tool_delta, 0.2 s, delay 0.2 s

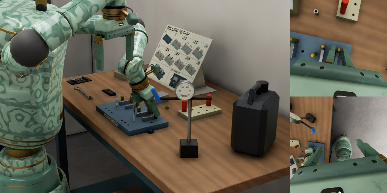R -85 383 1298, -1 100 0, -63 0 -77, 110. L 30 667 1609, 39 90 22, 49 0 -87, 21. Base. Camera 716, 0 35 94, 100 1 0

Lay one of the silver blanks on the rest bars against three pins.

R500500500 L534462481501502498500 B500500500
